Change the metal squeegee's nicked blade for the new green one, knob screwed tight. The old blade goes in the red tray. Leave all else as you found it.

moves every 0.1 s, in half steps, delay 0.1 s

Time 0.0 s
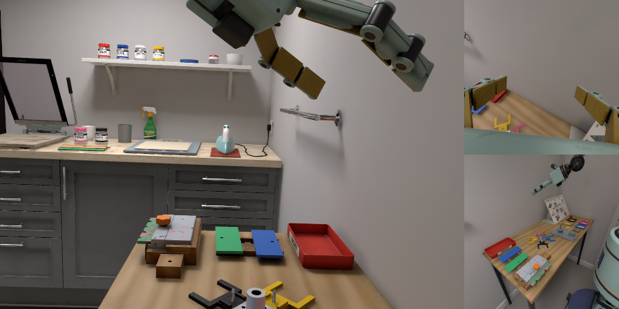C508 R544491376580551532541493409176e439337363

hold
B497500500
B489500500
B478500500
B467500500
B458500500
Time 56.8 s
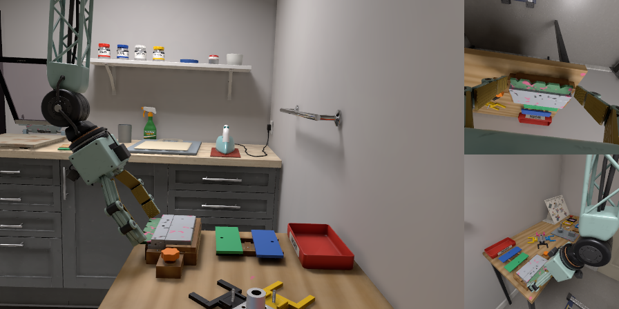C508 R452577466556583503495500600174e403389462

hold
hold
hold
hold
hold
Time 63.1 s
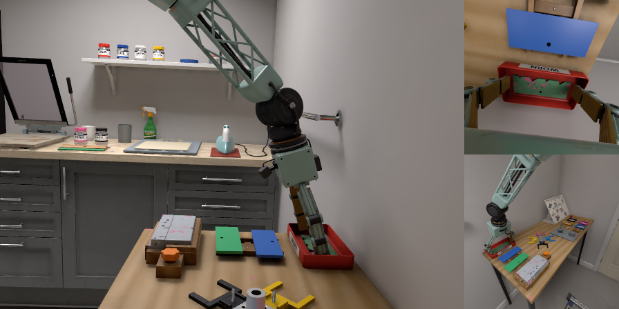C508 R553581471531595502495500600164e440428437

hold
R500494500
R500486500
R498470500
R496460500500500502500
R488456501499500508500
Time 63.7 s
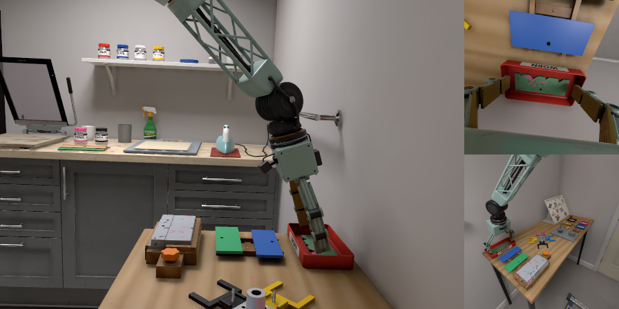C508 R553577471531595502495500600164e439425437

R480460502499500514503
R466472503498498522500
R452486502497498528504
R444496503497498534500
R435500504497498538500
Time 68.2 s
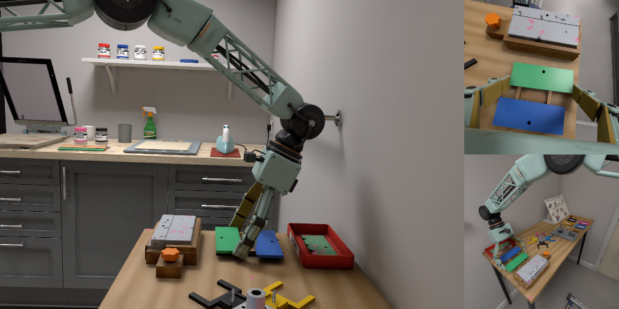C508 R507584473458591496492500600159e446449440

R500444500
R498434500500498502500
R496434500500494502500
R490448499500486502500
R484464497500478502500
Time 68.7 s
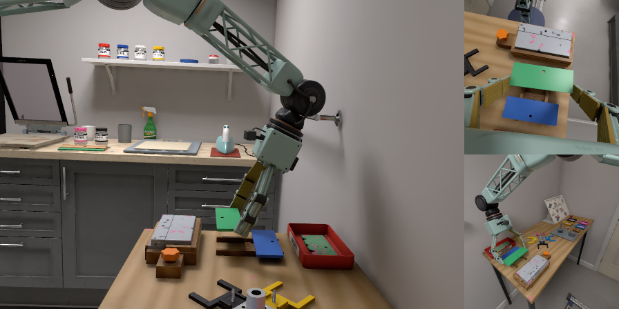C508 R506569473459591496490500599159e443438439

R478482496498472502500
R474494498498466502500
R472498497498464500500
R472500497498462500500
R472498495498462500500
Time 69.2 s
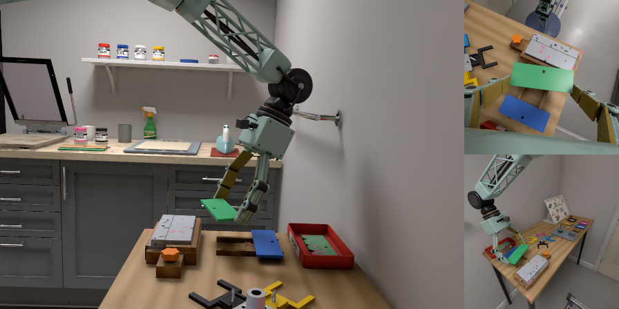C508 R500565472461591485463499593159e438430444

R472498497498464500500
R472498497498464500500
R472500497498462500500
R472498497498462500500
R472498497498464500500
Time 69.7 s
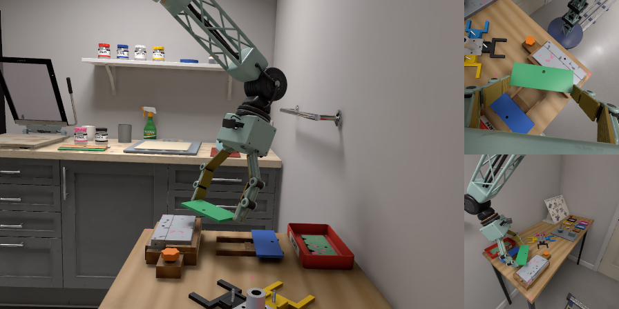C508 R492565471469591472432500574159e431421451

R474498498500464500500
R474498498500464502500
R472498495498464500500
R472498497498464500500
R472498497500464500500
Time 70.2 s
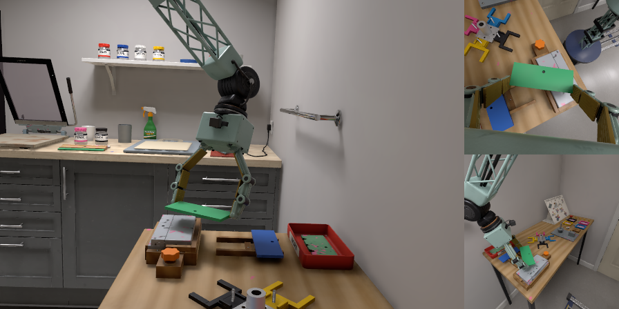C508 R485565470481591463411500545159e423411457

R472498497500464500500
R472500497500464502500
R474498498500464502500
R472498495498464502500
R472498497500464500500
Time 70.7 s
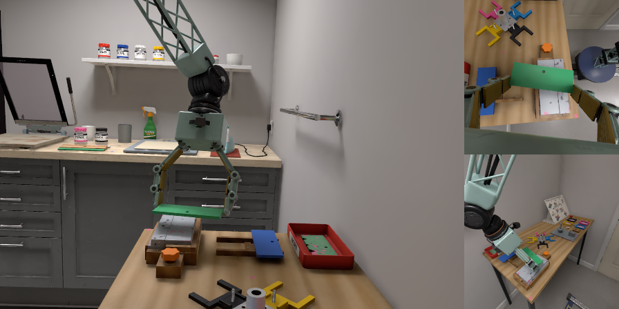C508 R477565469496591458401500511159e414401460

R472498499500464500500
R472498497500464500500
R472498497500464500500
R472500495500464502500
R472498497500464502500
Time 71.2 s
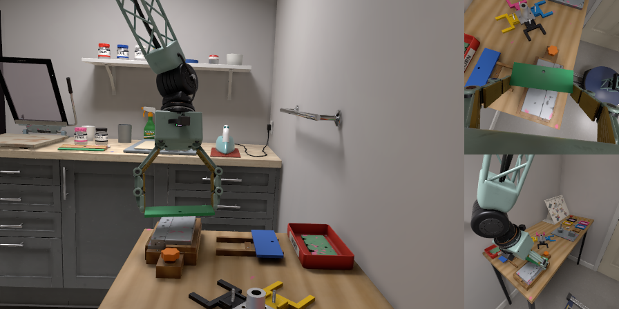C508 R470565468511591460403501475159e405391463

R472498497500464502500
R472498497500464500500
R472500497500464502500
R472500497498466502500
R474498496498466502500
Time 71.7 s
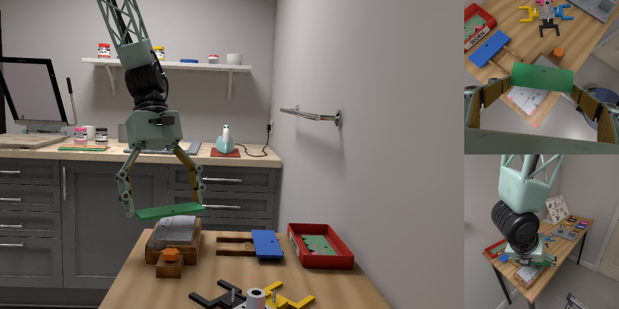C508 R462565467525591466419501442159e398383462

R474500496500464502500
R472500497500464502500
R470498497500466500500
R470500497500464500500
R472500495500464502500
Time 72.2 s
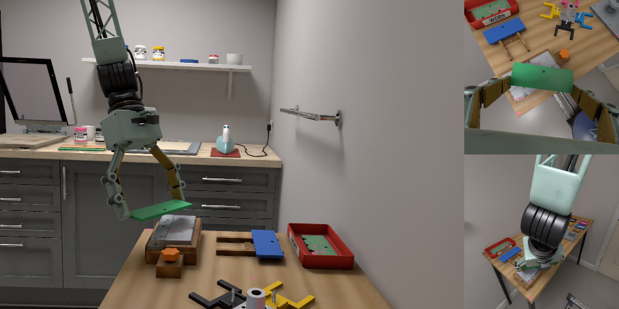C508 R455564467535591476443500418159e393377461

R472500495500464502500
R474500496500466502500
R474500498500466502500
R474500498500466502500
R474502498502466502500
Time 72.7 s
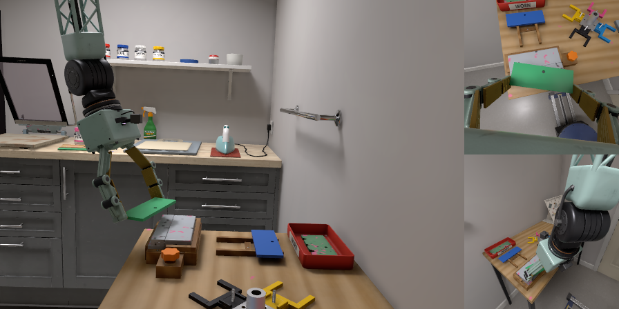C508 R447564466541591489475500403159e391373458

R476506498502468502500
R480514496500472502500
R488528499500480502500
R496542500500488500500
R500546500500494500500
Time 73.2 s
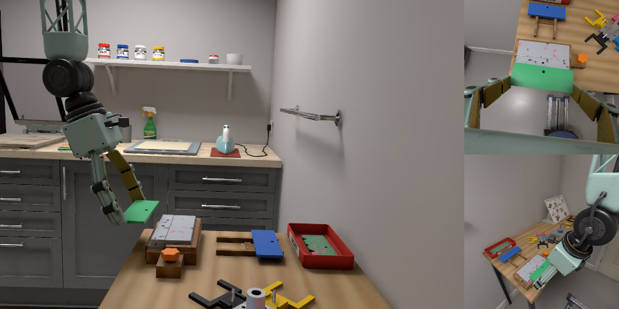C508 R441568465541591501502500400159e394374455

R504538500
R504526500
R504512500
R502504500
hold
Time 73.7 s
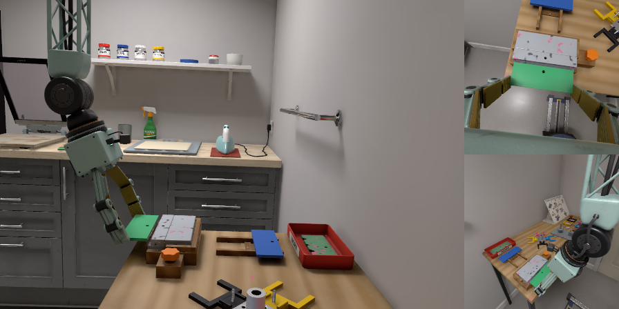C508 R442577466541591502505500400159e400382459

hold
hold
hold
R502502498500498500500
R506502499
R506504499
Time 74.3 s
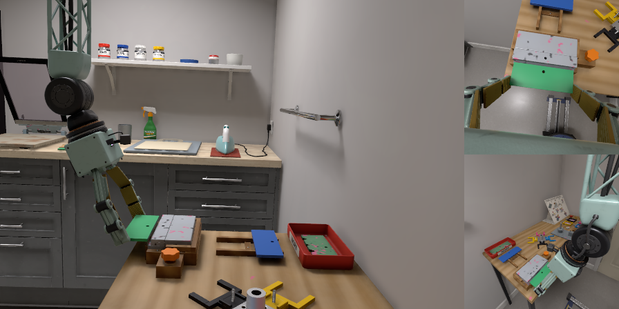C508 R442577465541591502506500400159e400382458

R504506500
R504506500502500498500
R502504500
R500502500
R502502500
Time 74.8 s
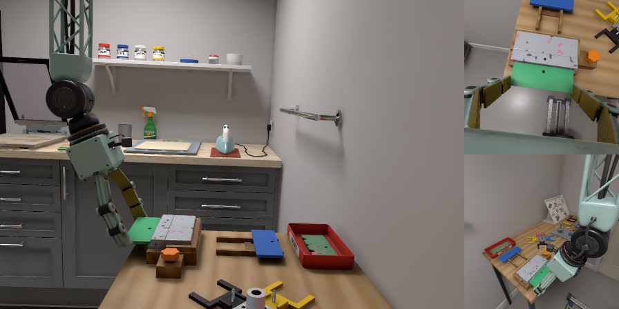C508 R444578465542591503506500400159e402384458

R506502501
R508500501
R512500501
R512500501
R508500503
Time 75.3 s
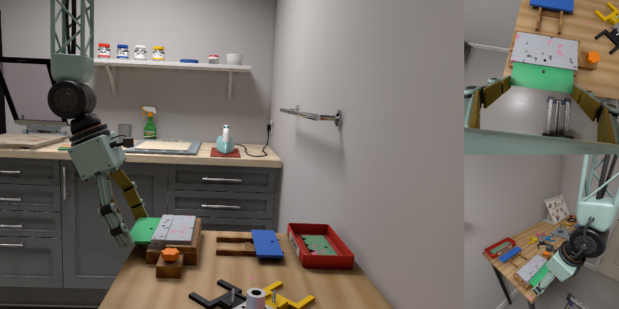C508 R445578465542591502506500400159e402384458

hold
R502500500
hold
hold
hold
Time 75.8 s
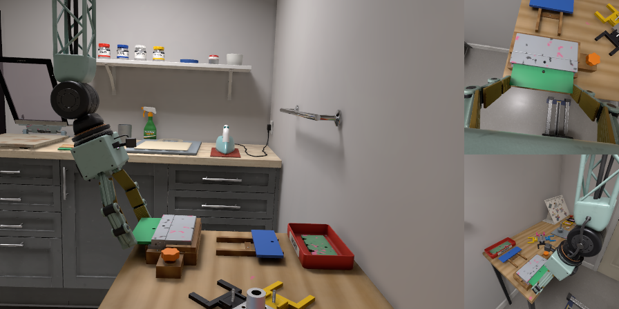C508 R446579465542591502506500400159e402384458

hold
R506500501
R514500501
R518498502
R520498502
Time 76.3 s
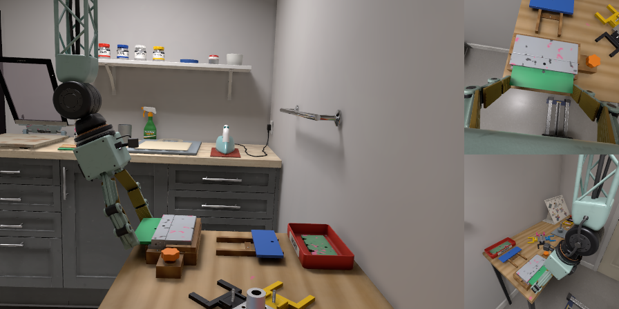C508 R448579466542591502506500400159e403384457

R520498502502500498500
R518498502
R512500499
R508500499
R504500500504500498500
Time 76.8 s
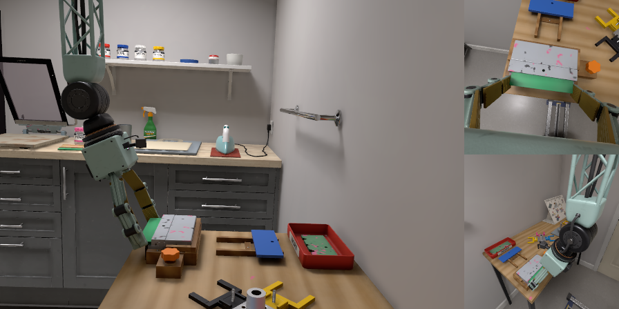C508 R452578466542591502506500400159e404384456

hold
hold
R502500500
hold
hold
R502500500500500500515
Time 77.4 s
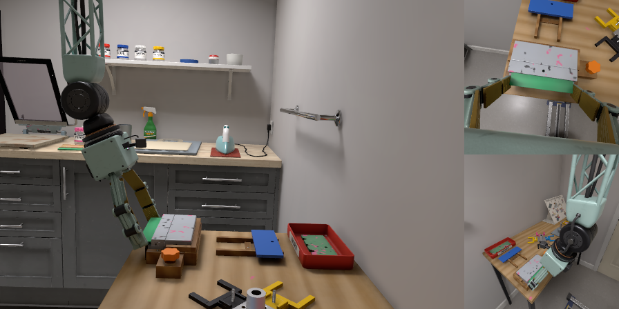C508 R452578466542591503506501400159e404384455

hold
hold
hold
hold
hold
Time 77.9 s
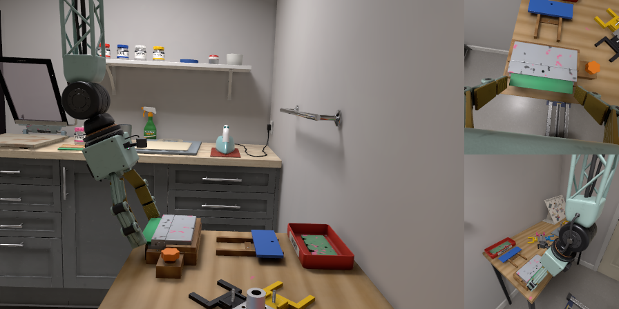C508 R452578466542591503505500400174e404384455

hold
hold
R498492500
R496482500
R492468499
R492458497498502500494
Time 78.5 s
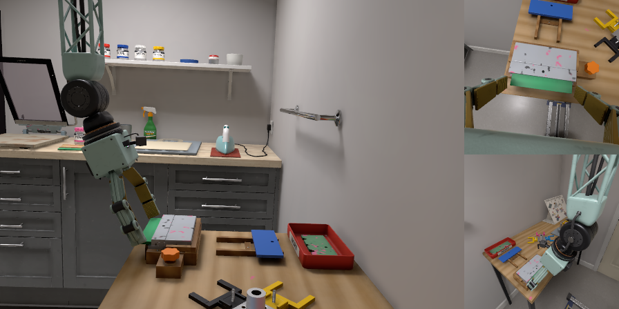C508 R452576466542591503506501400174e403383455

R495454491498508504500
R499458486499514508484
R508472481501522510500
R512486477501526510485
R516494475503526510500
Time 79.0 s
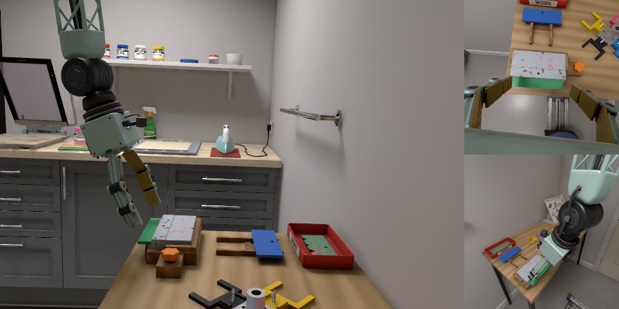C508 R451566463538592499495501400156e397373449

R519496472507528511500
R521496470509530509487
R521498468509532509500
R523498468509532507483
R523498468510532505500
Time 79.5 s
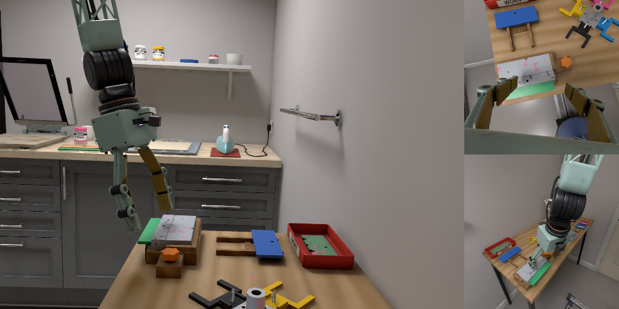C508 R456564455529596496468505405131e400371441

R523496468508532503484
R523496468508532503500
R521496468506532503484
R521496466506532503500
R523496468504532502484
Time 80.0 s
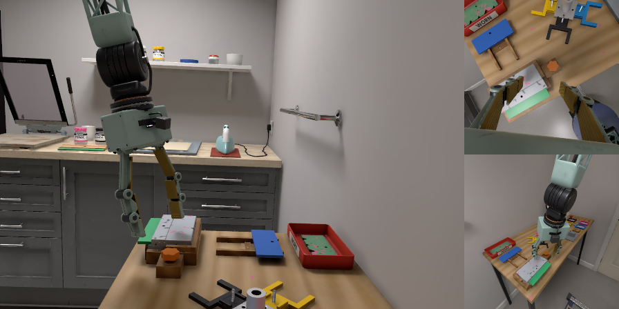C508 R463564446524597496440511420097e404371433

R525496468502532504500
R521498472501530508484
R518496476501528510500
R516498477501524512500
R514500477503522514492
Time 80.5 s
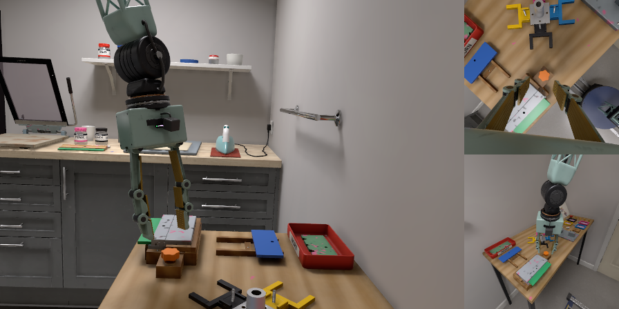C508 R468563438516598493419509441069e408373426

R514504477507522517500
R512510483511520515500
R507514491513512511500
R505512494510506505500
R502510498
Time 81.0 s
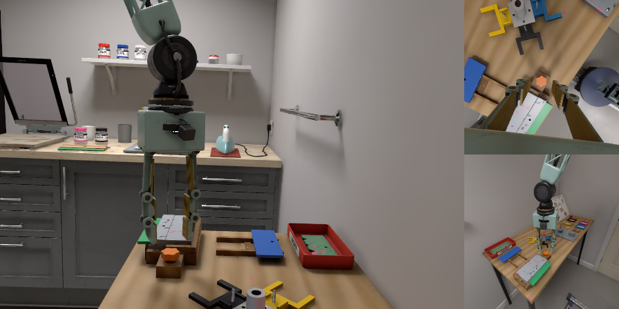C508 R472565433501600498410500457061e415377419

R500508500502500500497
hold
hold
hold
hold
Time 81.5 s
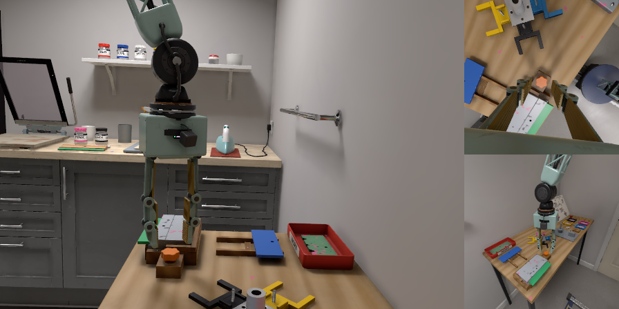C508 R472566433500600500409500458058e417378417

hold
R500504500
R500510500
R500520500
R500526502
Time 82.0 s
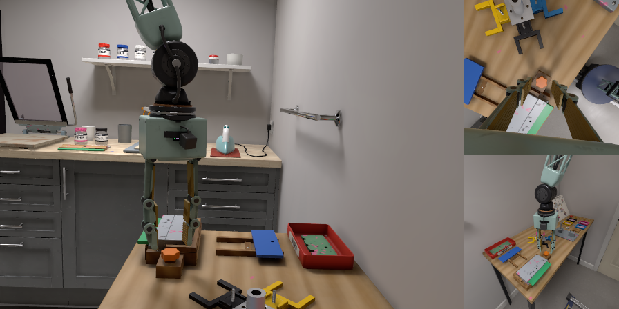C508 R472567433500600500409500458058e417379417

R500526502
R500524500
R500518498
R500510500
R500502500
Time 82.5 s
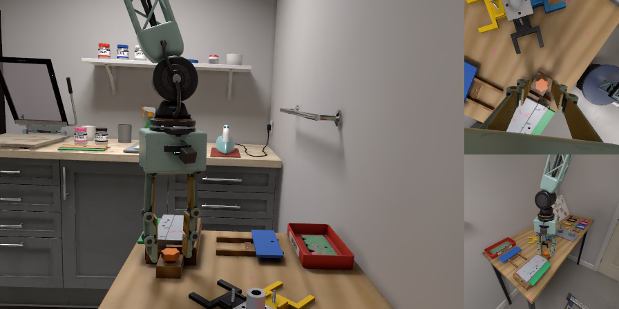C508 R472574433500600500409500458058e421384418

R500500500
R500500500500500500468
hold
hold
hold
hold
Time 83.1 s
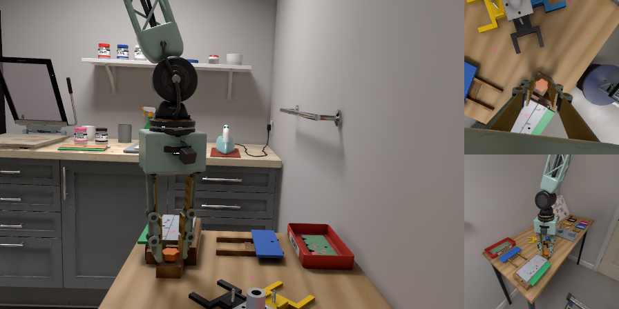C508 R472574433500600500409500458036e421384419

hold
hold
hold
R500492500
R500482500
R500466500
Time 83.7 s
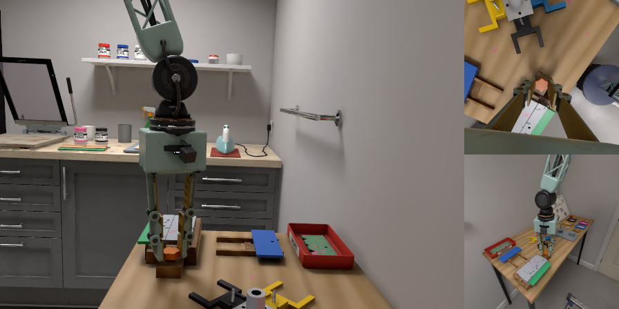C508 R472573433500600500409500458035e420383418

R500452500
R498444504500496500500
R497446508500490502500
R495460514500482502500
R492476521500476502500
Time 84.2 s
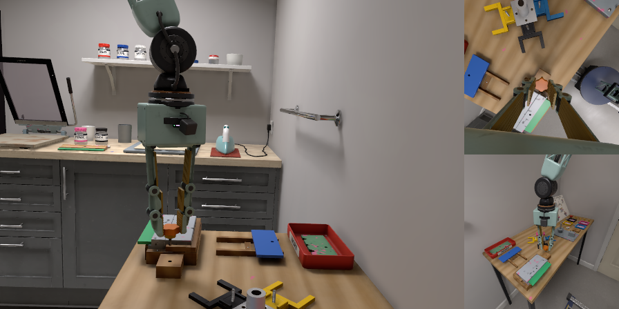C508 R471559434501600500412501453035e413375417

R490490527500468500500
R489494531500464500500
R487496531500464500500
R487498531500464500500
R487498531502462500500
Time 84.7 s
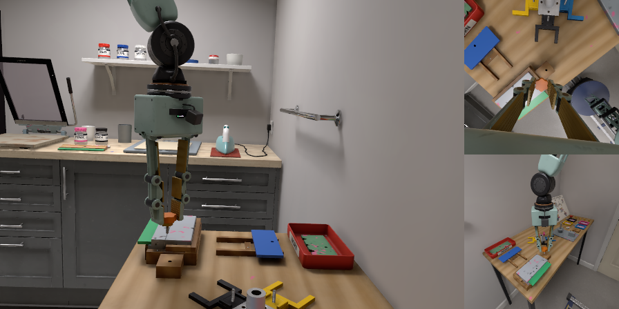C508 R468557442500600500431500428035e409372421

R489498531502462500500
R489498531502464500500
R487498533500464502500
R487496533500462500500
R487498531500462500500
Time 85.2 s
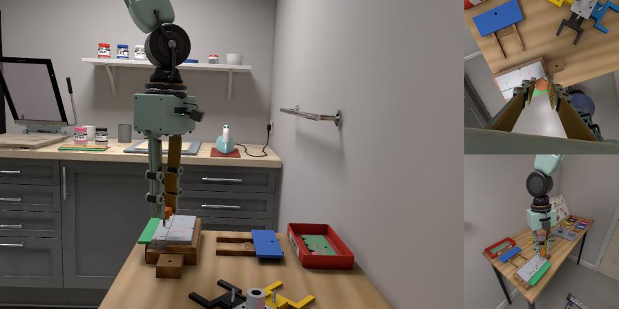C508 R465556451500600500461500408035e407372427

R487498529502462500500
R487498531502464500500
R487496531502464500500
R487498531500462500500
R487500531500464502500
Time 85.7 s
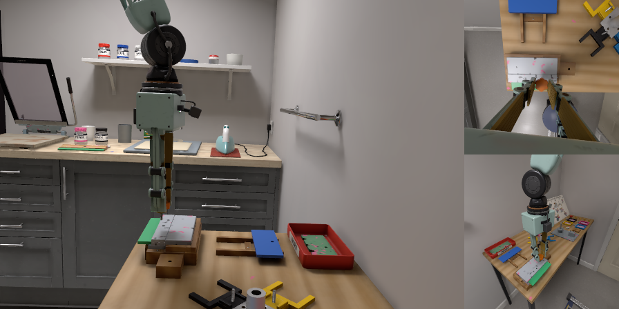C508 R461556459501600500496500400035e404371432

R489500529500466502500
R492500523502472500500
R492502517502480500500
R495504510502488500500
R498504504
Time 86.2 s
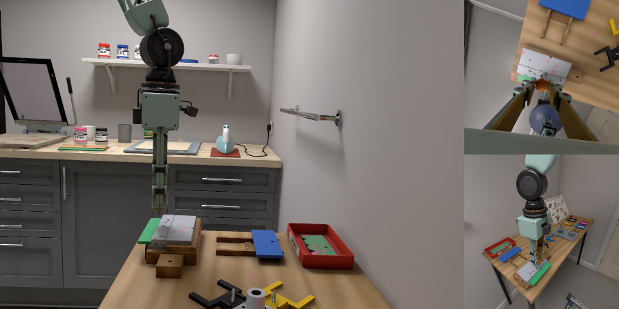C508 R459556466500600500523500403035e402371437

hold
R500500500500500500500
hold
hold
hold
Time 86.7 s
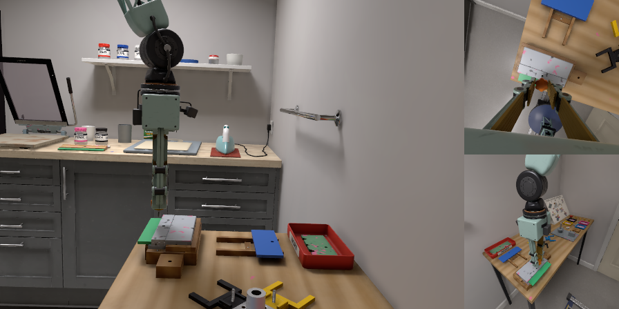C508 R459556466500600500524500403035e403372437

R502502500
R506506501
R510510501
R510512501
R510516503
R508520503
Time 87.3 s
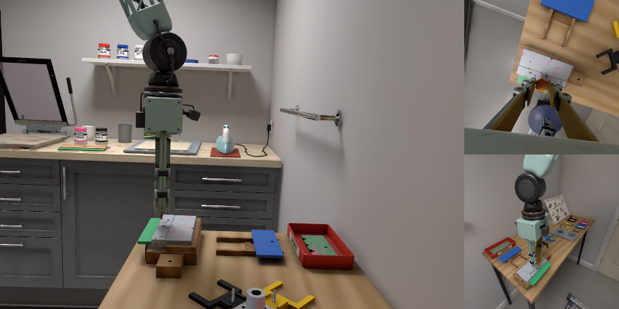C508 R460558466500600500524500403035e404374438

R506522501
R502520500500498498500
R500516500
R500514500
R500510500
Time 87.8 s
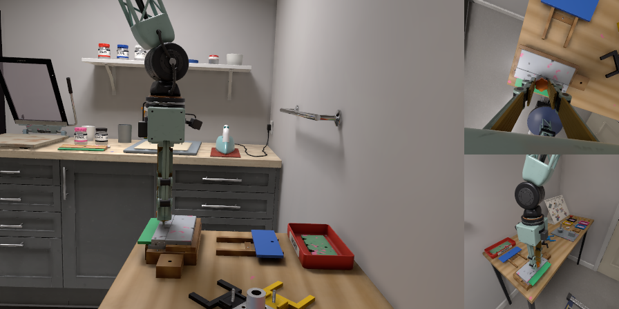C508 R462564466500600500525500403035e407378439

R500506500
hold
hold
R500504500
R500506500
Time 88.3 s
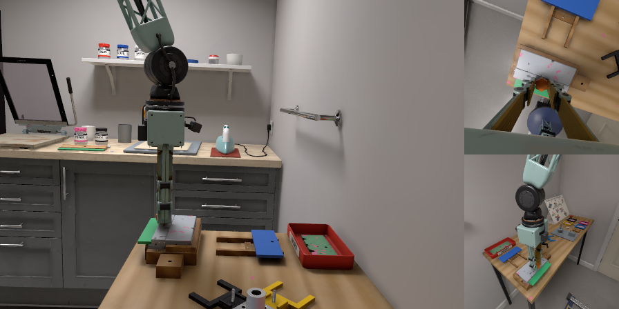C508 R462565466500600500525500403035e408379439

R500508500
R500506500498504500500
R500504500500522500500
R500504498500544500500
R500504500500562500500
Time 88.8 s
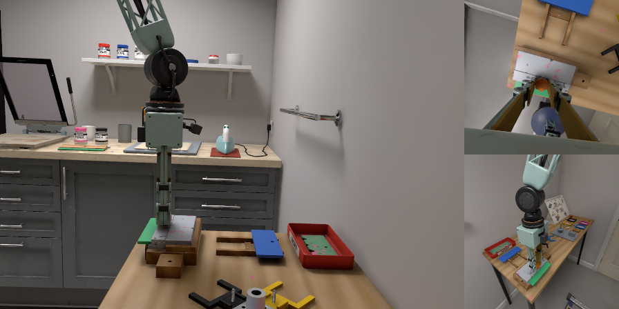C508 R462566466500600500513500401035e409379440

R500504500500576500500
R500504500500582500500
R500504498500582500500
R500504498500582500500
R500504500500582500500
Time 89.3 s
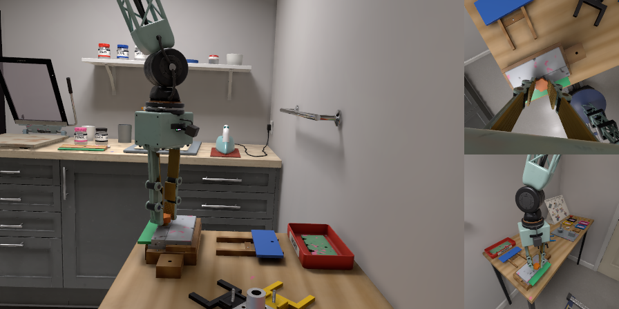C508 R462566466500600500444500417035e409379440

R500504500502582500500
R500504498500582500500
R500504498500582500500
R500504500500582500500
R500504500500582500500
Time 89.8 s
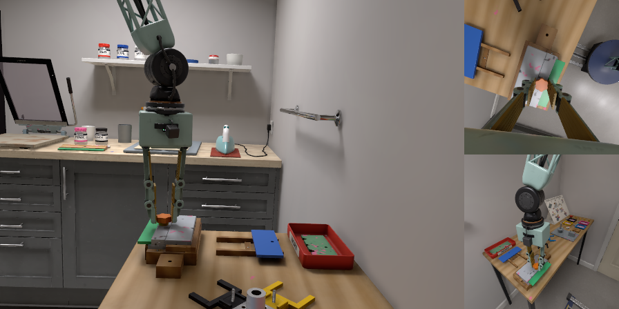C508 R462566466500600500402500481035e409379440

R500504500500582500500
R500504498502582500500
R500504498500582500500
R500504498500582500500
R500504500500582500500
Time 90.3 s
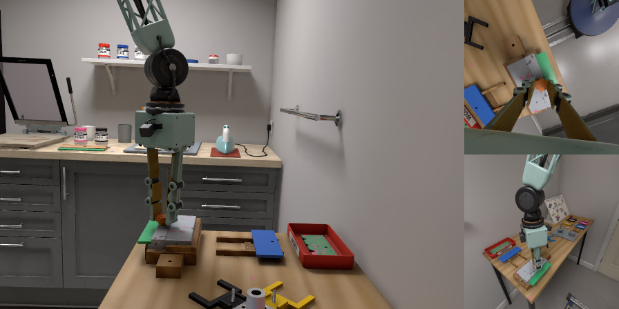C508 R462566466500600500417500555035e409379440

R500504500500582500500
R500504500500582500500
R500504498500582500500
R500504498500582500500
R500504498500582500500
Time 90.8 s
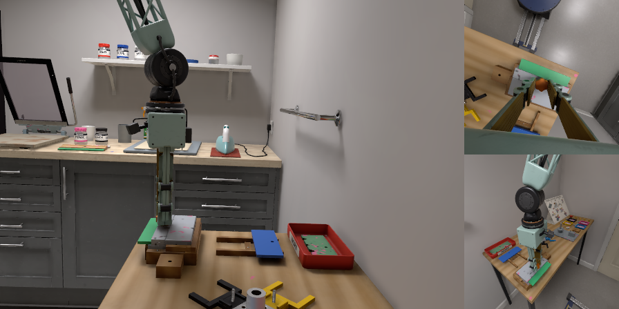C508 R462566466500600500479500598035e409379440

R500504500500584500500
R500504500500584500500
R500504500500582500500
R500504498500582500500
R500504498500582500500
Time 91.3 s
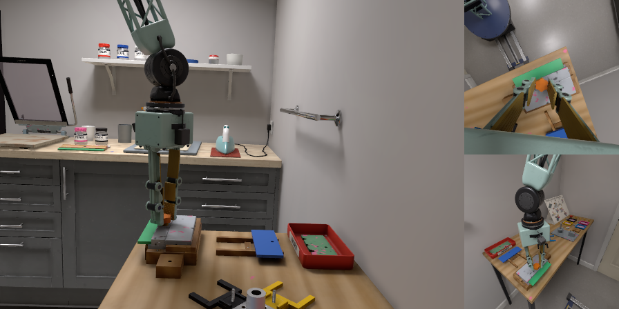C508 R462566466500600500555500584035e409380440

R500504498500582500500
R500504500500582500500
R500504500500582500500
R500504500500582500500
R500504498500582500500
